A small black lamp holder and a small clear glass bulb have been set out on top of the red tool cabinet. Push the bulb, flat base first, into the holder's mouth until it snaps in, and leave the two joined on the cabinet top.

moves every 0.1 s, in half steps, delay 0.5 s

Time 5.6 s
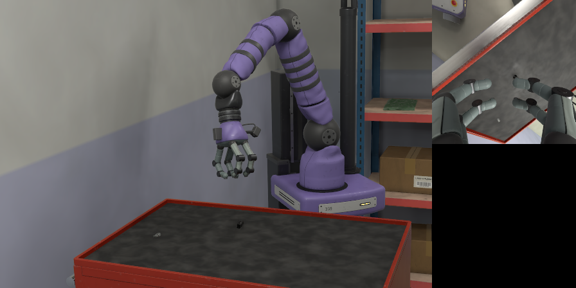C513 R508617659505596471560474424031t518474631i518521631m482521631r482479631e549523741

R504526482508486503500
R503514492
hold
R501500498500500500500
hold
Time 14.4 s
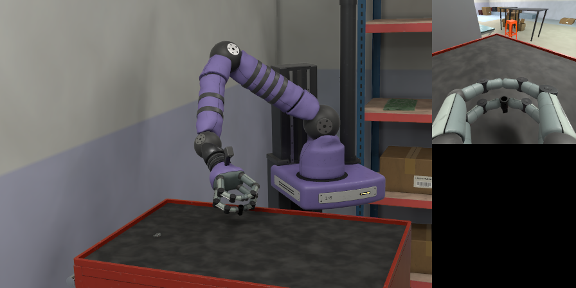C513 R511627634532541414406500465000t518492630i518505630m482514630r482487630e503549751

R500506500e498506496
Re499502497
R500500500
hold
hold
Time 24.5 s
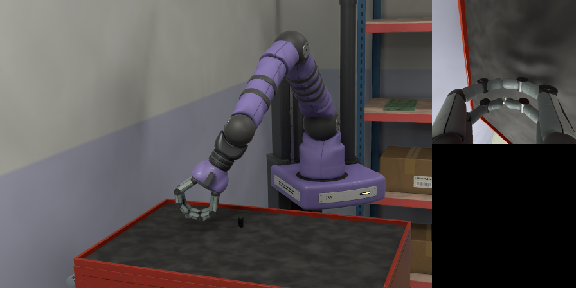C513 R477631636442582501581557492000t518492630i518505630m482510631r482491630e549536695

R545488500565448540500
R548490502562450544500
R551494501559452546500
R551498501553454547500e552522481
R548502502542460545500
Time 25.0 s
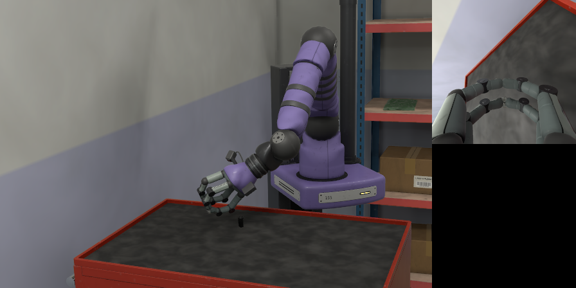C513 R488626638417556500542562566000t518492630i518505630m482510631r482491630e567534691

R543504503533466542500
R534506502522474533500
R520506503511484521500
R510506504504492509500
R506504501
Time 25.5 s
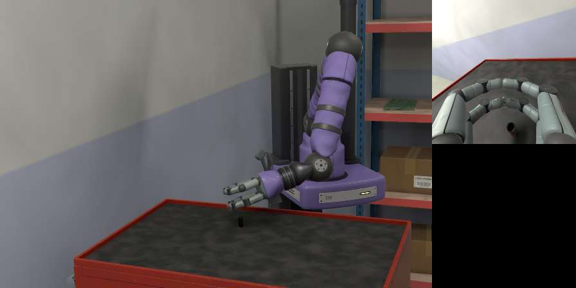C513 R501623638404522481485519597000t518492630i518505630m482510631r482491630e583538687

hold
hold
R500504500500500500500
R501506503499498502500
R501508503
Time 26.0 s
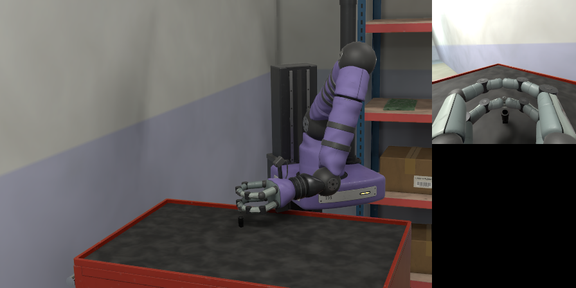C513 R508624638406506466466500594000t518492630i518505630m482510631r482491630e591545682

R500508500
R500506500
R500504500
hold
hold
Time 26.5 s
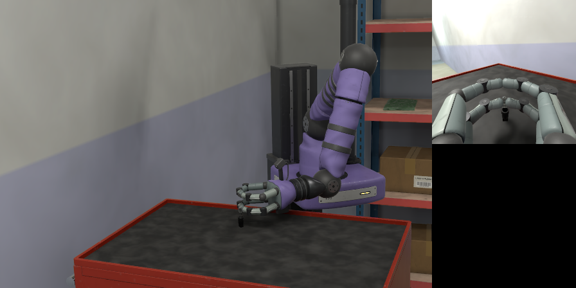C513 R508626638406505465465500594000t518492630i518505630m482510631r482491630e592546681

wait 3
R499502502
R499506502
R499508502503500499500
R500508500
R500506500500500500500
hold
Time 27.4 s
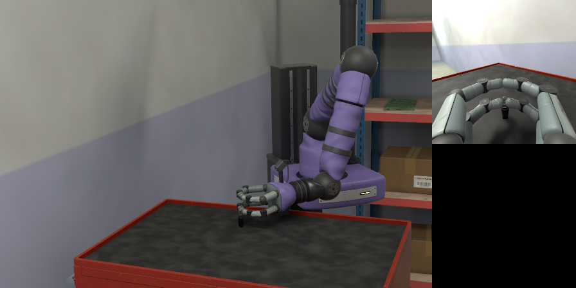C513 R508627638406505465465500594000t518492630i518505630m482510631r482491630e592547680

hold
hold
Rt500498500i500502499m500500499r500500499
Rt500493501i500509500m500505500r500495500
Rt500491500i500512500m500508500r500492500
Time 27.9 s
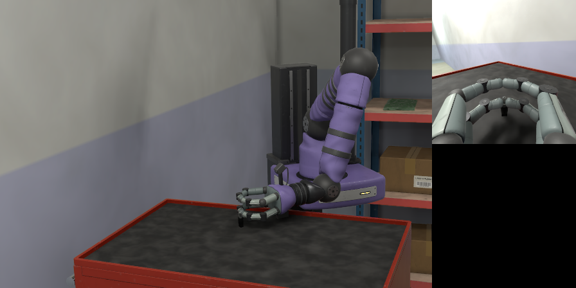C513 R508629638406505465465499594000t518492630i518505630m482510631r482491630e592548679

Rt500493500i500511501r500492501
hold
Rm500502500r500498500
Ri500501500
hold
R500494500
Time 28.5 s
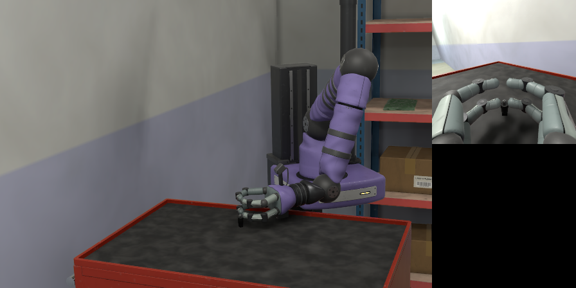C513 R508629638406505465465499594014t518484631i518514630m482515630r482485630e592549679

R499488502499500497500t500502500i500498500m500498500r500502500
R497486501497500486500t500503499i500497499m500497499r500503499
R493488500494502472500t500501500i500498500m500498500r500501500
R491490504488508455500t500501499i500497499m500498499r500502499
R490492505480512441500t500500501i500500501m500500501r500500501
R488494504475518435500
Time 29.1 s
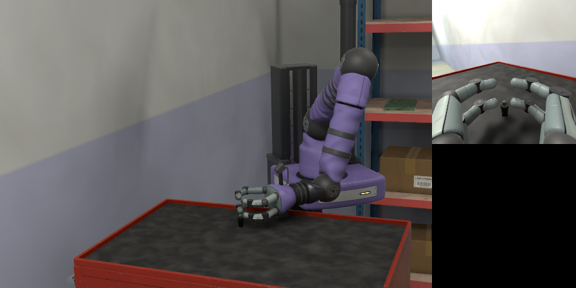C513 R508628638407506465465499594020t518482631i518518631m482518631r482482631e592548679

R490500505471526433500
R491502506471532433500
R493504507472538435500e449468548
R494506506474544436500e431478542
R495506504477548439500e423486537
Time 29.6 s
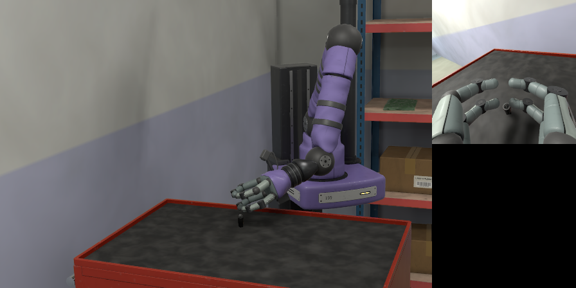C513 R506626639412536468476523594015t518484630i518515631m482516630r482484631e584533691

R499508506481552439500
R503510507488554440500
R504510505495554443500
R504510505502552444500
R504512505506544449500
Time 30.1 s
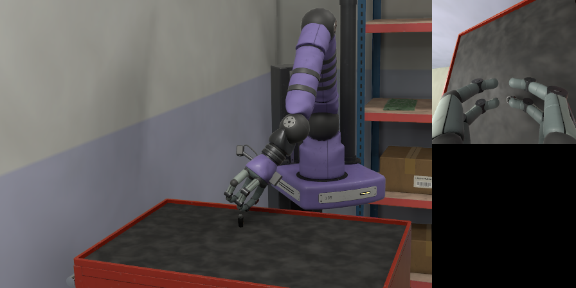C513 R504629641438576480531547582016t518484631i518516631m482516631r482484631e570522706

R505510503509536456500
R503508502508524468500
R502506501507512481500
R502504501504506490500
hold
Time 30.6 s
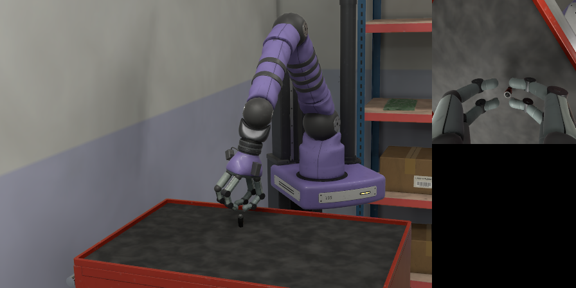C513 R506632642478597495584521549016t518484631i518516631m482516631r482484631e550525710

hold
hold
hold
hold
hold
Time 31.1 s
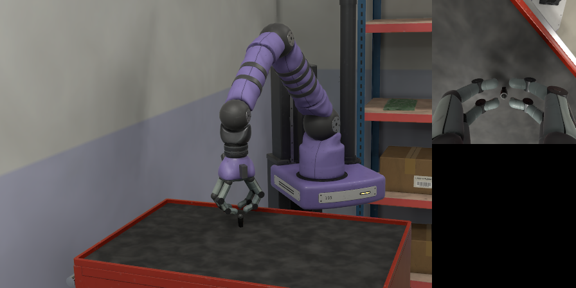C513 R507633643500600502594500535016t518484631i518516631m482516631r482484631e540531707

R500506500500498500500
R499510497500496500500
R499510497
R500508500
hold
R500500500
Rt500503500i500497500m500497500r500503500
Rt500505500i500494500m500494500r500506500
Rt500505500
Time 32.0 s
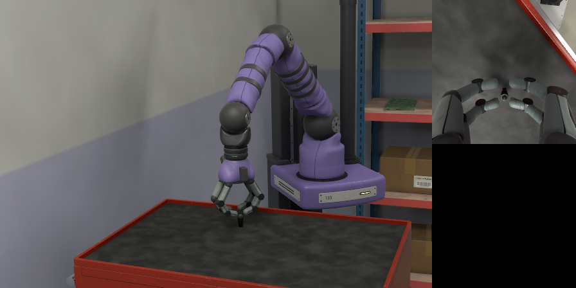C513 R507635642499600502593500537016t518484631i518516631m482516631r482484631e540532707

Rt500504499i500494499m500494499r500506499
Rt500504499i500494499m500494499r500506499
Rt500503500i500495500m500495500r500505500
Rt500503500i500496500m500500499r500500499
Rt500504500m500500499r500500499
Rt500500499i500497498m500495497r500505497
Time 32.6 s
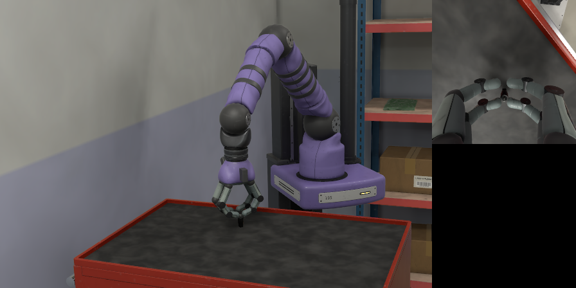C513 R507636642499600502593500537007t518489631i518511631m482511631r482489631e540532706

R500502500t500500499
hold
R500504500t500501499
hold
R499504502
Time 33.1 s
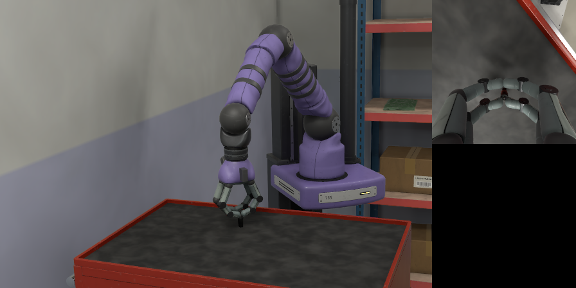C513 R507635642499600502593500537000t518493631i518506631m482510631r482490631e540532706

R499506502
hold
R500508500502500501500
hold
hold
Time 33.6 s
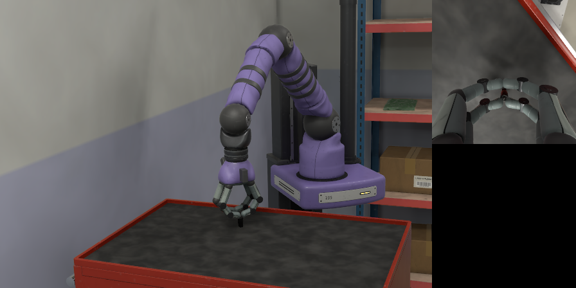C513 R507636642499600502593500537000t518492630i518505630m482509631r482491631e539532706

R499504502
R502500501
R502494501
R500490500
R500490500
R500494500
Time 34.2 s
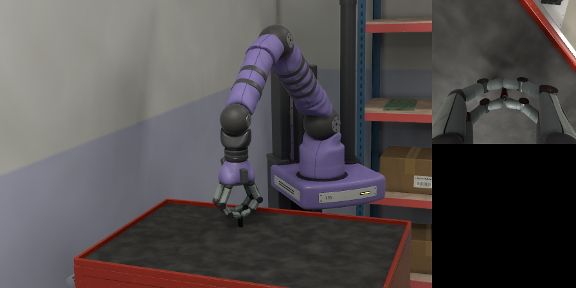C513 R507636642499600502593500537000t518492630i518505630m482510631r482491631e539532706

R500496500
hold
hold
hold
hold
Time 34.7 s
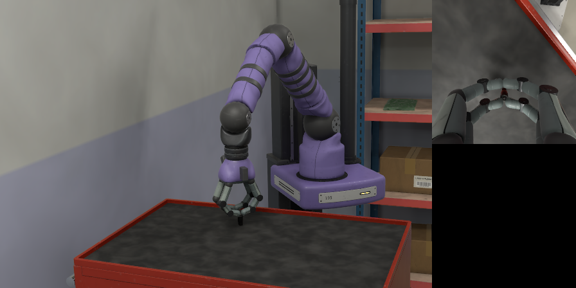C513 R507634642499600502593500537000t518492630i518505630m482509631r482491631e540532707

R500506500
R500510500
R500510500
R499506502
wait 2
R500502500
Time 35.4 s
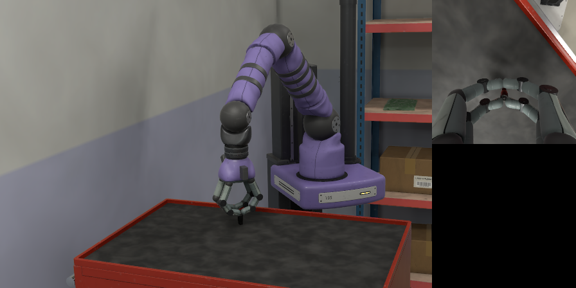C513 R507634642499600502593500537000t518492630i518505630m482509631r482491631e540532707

hold
hold
Rt500499500i500501499m500498498r500503498
Rt500495500i500506500m500503499r500497499
Rt500492501i500510500m500506499r500494499
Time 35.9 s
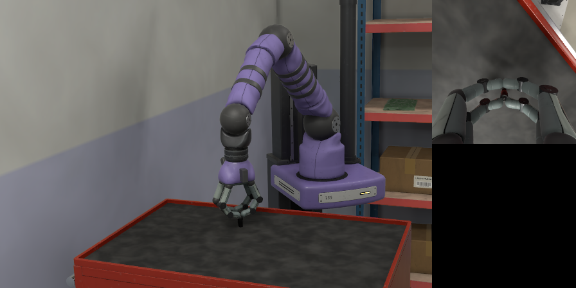C513 R507636642499600502593500537000t518492630i518505630m482509631r482491631e540532706

Rt500494500m500507500r500493500
hold
Rt500499500m500502501
hold
Rt500498500i500502500m500502500r500498500
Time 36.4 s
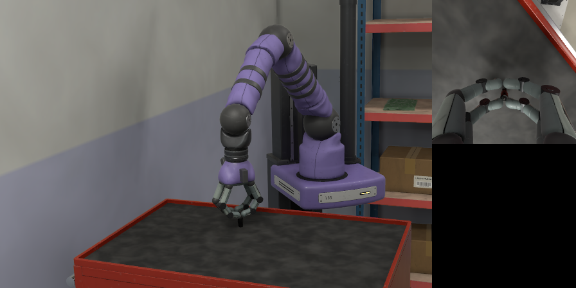C513 R507636642499600502593500537004t518489630i518509630m482511630r482490630e540532706

R500492500t500496500i500504500m500504500r500496500
R502484501t500498500i500503500m500503500r500498500
R502472504493500503500t500494500i500507500m500506500r500494500
R505464508489500507500t500489500i500511500m500511500r500489500
R508456517478500512500t500487502i500513502m500513502r500487502
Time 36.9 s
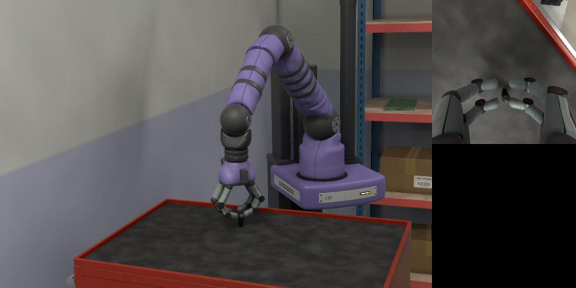C513 R507636642499600502593500537016t518484631i518516630m482516631r482484631e540533706

R512456522470500519500m500509501
R515462526466500521500t500496501m500505501r500495501
R516470527466500521500
R514476527468500518500i500501500
R515476526472500515500
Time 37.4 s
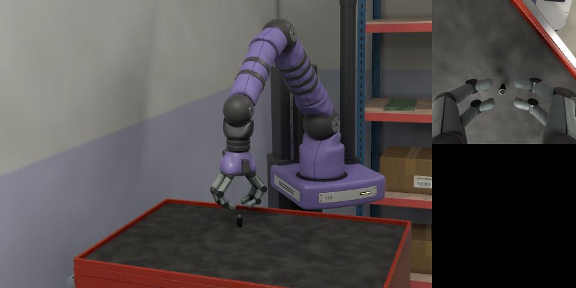C513 R508629643495600496593506537036t518474631i518526631m482526631r482474631e542528710

R512480519481500512500
R509484512489500507500
R503490507
R502496504
R500498500
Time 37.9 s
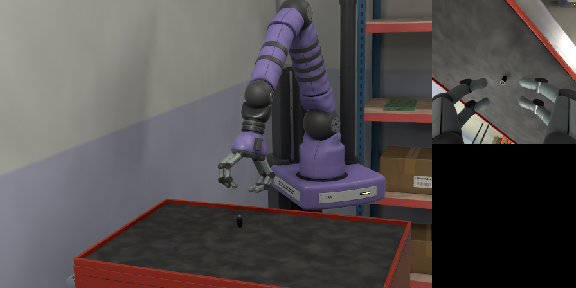C513 R511620649477591466589534530049t518467632i518533632m482533632r482467632e556515728

hold
hold
hold
hold
hold
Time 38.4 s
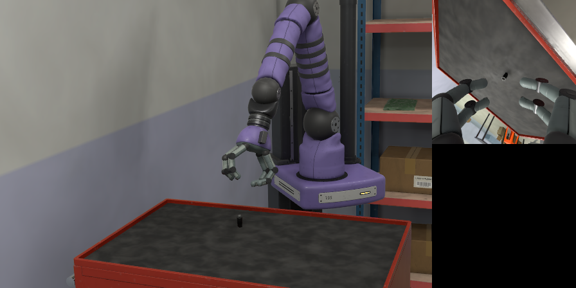C513 R513617652473587459587540528049t518467632i518533632m482533632r482467632e562512735

hold
hold
hold
hold
hold
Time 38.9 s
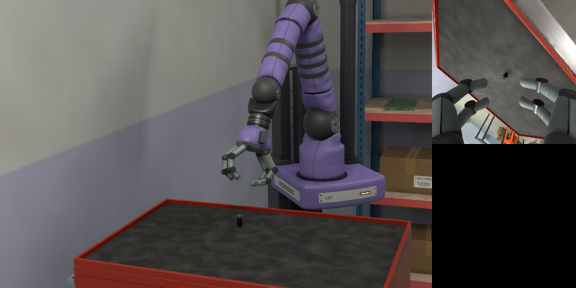C513 R513617652473587459587540528049t518467632i518533632m482533632r482467632e562512735

hold
hold
hold
hold
hold
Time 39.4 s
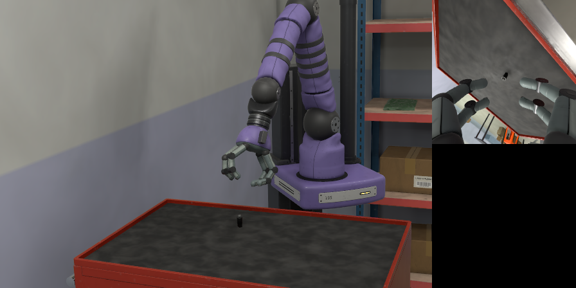C513 R513617652473587459587540528049t518467632i518533632m482533632r482467632e562512735

done
